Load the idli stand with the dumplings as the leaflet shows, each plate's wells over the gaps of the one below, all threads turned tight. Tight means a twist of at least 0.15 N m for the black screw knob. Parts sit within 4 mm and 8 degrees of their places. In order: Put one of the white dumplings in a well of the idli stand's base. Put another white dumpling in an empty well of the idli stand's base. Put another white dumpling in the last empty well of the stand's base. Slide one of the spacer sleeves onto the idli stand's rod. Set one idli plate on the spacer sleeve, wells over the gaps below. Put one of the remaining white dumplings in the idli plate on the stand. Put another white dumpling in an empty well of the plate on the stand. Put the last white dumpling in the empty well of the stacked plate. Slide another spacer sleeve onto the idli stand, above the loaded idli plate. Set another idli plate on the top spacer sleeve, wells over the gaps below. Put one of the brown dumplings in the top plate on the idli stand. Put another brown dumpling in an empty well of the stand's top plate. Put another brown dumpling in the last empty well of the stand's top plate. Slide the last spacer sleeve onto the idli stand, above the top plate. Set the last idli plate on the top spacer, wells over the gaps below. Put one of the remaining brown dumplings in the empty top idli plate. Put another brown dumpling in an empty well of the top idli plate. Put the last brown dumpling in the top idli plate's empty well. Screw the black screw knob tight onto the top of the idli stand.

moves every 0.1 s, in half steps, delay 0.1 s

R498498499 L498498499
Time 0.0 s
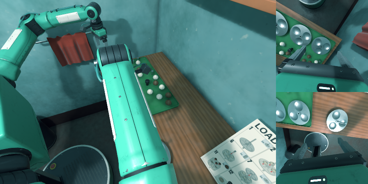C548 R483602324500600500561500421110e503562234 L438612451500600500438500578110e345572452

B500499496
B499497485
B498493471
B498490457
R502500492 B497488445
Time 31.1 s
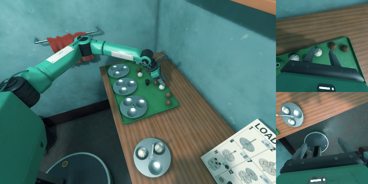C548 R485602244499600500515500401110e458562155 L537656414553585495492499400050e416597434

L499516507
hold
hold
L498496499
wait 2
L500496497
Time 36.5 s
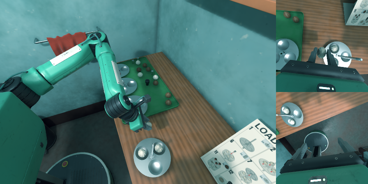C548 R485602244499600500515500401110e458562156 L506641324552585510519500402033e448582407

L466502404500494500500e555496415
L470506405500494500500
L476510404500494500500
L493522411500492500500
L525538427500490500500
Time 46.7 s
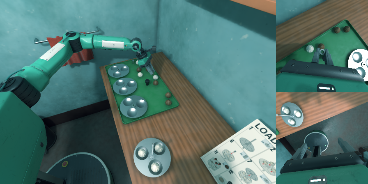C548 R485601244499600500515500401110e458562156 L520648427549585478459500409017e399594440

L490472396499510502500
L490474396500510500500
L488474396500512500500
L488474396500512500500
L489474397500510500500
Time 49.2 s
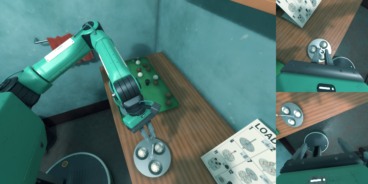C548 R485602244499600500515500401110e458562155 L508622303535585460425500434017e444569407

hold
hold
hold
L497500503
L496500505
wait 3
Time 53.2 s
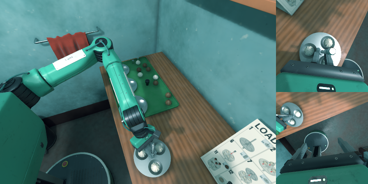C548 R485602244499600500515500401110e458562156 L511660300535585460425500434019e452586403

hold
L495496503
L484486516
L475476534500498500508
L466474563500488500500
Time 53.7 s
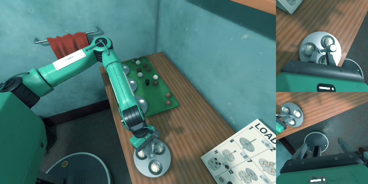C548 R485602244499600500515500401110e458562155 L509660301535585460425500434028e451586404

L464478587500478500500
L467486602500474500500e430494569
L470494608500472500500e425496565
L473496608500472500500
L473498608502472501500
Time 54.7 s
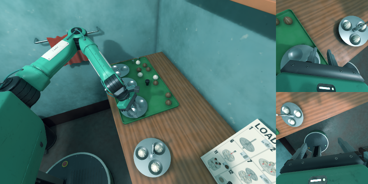C548 R485601244499600500515500401110e458562155 L494654354549585480462500407036e409587436

L475500596502474501500
L481510567502482501500
L489522535500490500500
L497518513
hold
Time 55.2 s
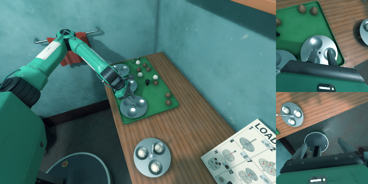C548 R485601244499600500515500401110e458562155 L488657376552585489481499402036e391591442

hold
hold
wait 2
L500498497
hold
L498498496
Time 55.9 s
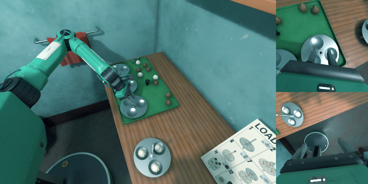C548 R485602244499600500515500401110e458562156 L489658376552585490481499402036e391591442

hold
L498498499
L498500499
L499512502
L499526502
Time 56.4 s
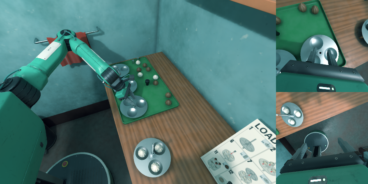C548 R485602244499600500515500401110e458562156 L489658376552585490481499402036e391591442

L499534502
L497534500
L497528500
L497522500
L498512499
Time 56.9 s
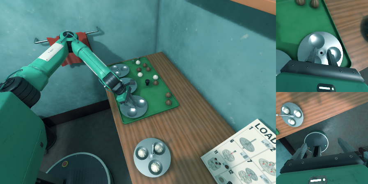C548 R485602244499600500515500401110e458562156 L489667376552585490481499402036e393594442

hold
hold
L497498500502500501479
hold
hold
hold
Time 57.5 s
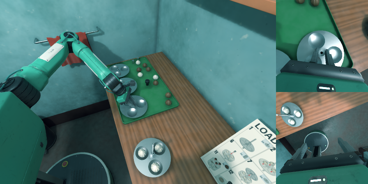C548 R485602244499600500515500401110e458562156 L489668376552585490481500402023e393595442

L498494499
L498476499e501488498
L500454497500500497490e496484499
L499426494500506497500e486480501
L501406490500512500500e490476499
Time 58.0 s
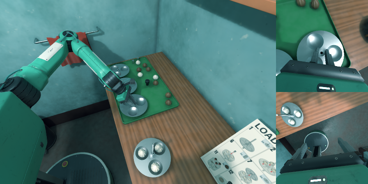C548 R485602244499600500515500401110e458562156 L489664376552585490481500402022e392593442

L505400475500516500500e503472497
L510402459500520500500e523468491
L516412443500522500500e541464485
L520424429500522500500e556458479
L523440415500520500500
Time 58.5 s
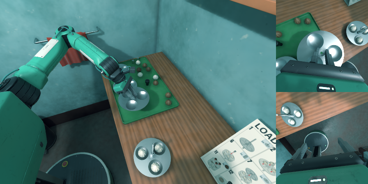C548 R485602244499600500515500401110e458562156 L491639368550585482466500406022e395585441

L527452408500518500500
L528462404500518500500
L527466402498518499500e581460453
L527468402498516499500
L527468402500516497500
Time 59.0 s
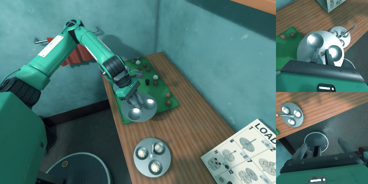C548 R485602244499600500515500401110e458562156 L499627343545585473450500414022e415574431

L528470401501518498500
L528470404500518500500
L528470404498516499500e568476434
L527472405498516499500e563480433
L523490410500520500500e561496436
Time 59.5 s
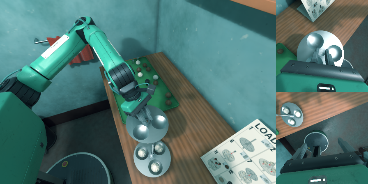C548 R485602244499600500515500401110e458562156 L507619316541585467437500423022e435566414

L520514423498520499500e553512445
L512530455498512499500
L504534485
L497522500
hold
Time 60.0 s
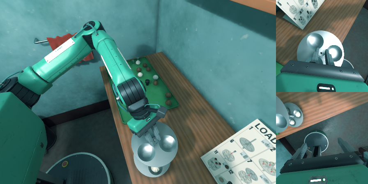C548 R485602244499600500515500401110e458562155 L512623299536585462427500431022e447568403

hold
hold
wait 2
L497498503
L496498505
hold
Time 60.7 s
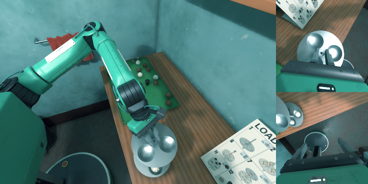C548 R485602244499600500515500401110e458562155 L511624300536585462427500431022e447568403

hold
hold
L498498499500504500500
L498500499500508500500
L496502499500512500500
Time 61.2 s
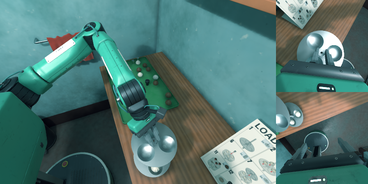C548 R485602244499600500515500401110e458562155 L511624300535585461426500433022e447569403

L496504499498516499500
L497504497498514499500
L497506500
L497506500500502500500
L497508500
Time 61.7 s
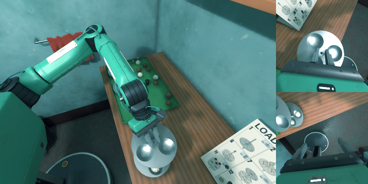C548 R485602244499600500515500401110e458562155 L511626299532585457420500440022e447572404

L497508500
L497508500
L497506500
hold
hold
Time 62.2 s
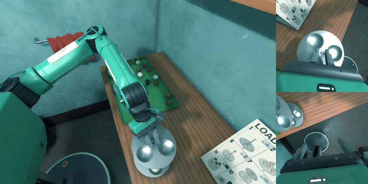C548 R485602244499600500515500401110e458562155 L511629299532585457420500440022e448573404

hold
L497516500
L497536500
L499552502e508518496
L499558502e509522495
L497560500
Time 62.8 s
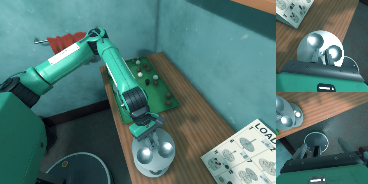C548 R485602244499600500515500401110e458562155 L511636299532585457420500440022e449576404

L497560500
L499550502
L497540500
L497528500
L497520500500500500511
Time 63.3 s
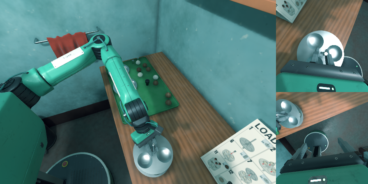C548 R485602244499600500515500401110e458562156 L511651299532585457420500440022e451583404

L499510502
hold
hold
L495496503
L487486515
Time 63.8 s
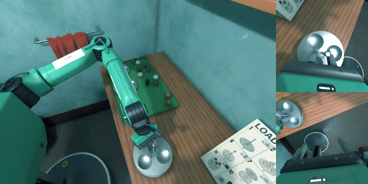C548 R485602244499600500515500401110e458562155 L511654299532585457420500440033e451585403

L479476532500500500517
L477476559e460488545
L478482583e443494562
L482490597500498500500e438502563
L488498602
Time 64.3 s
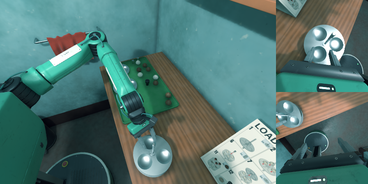C548 R485602244499600500515500401110e458562155 L507650311532585457420500440050e442583414

L494502601500498500500
L494504601
L492504603
L492502603502498501500e434512542
L494502601e437508536
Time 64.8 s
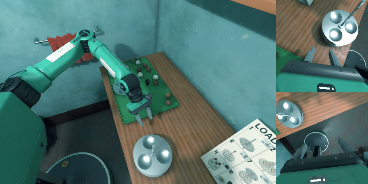C548 R485602244499600500515500401110e458562155 L505650340533585458421500439050e423587429

L494502601500498500500
L494504601
L494502601500498500500
L494502601
L494502601500498500500e457506514
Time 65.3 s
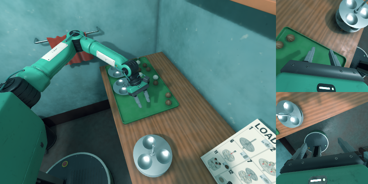C548 R485601244499600500515500401110e458562156 L504652368533585458422500437050e405592438

L492502600
L494500601500498500500
L494502601
L494502601503498500500
L494504601503496500500
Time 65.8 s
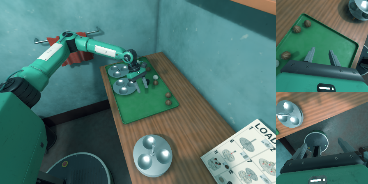C548 R485601244499600500515500401110e458562156 L502652396534584458423499436050e393594442

L495502600
L494502601500498500500e492498501
L494502601500498500500
L495500600
L493500599500498500500
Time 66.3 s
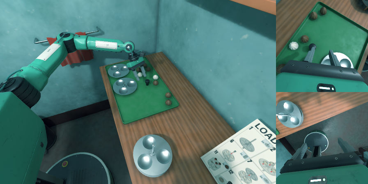C548 R485601244499600500515500401110e458562156 L501654425535585460424500435050e389595443

L493502596
L494504589503498500500
L495514559503498500500
L497522529
L498516509
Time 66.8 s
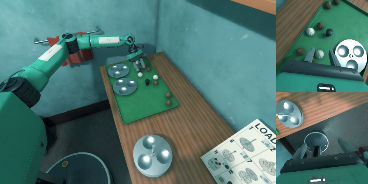C548 R485601244499600500515500401110e458562156 L500656449535585460425500434050e391597442

hold
L500498497
hold
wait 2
L498496496
L499496494
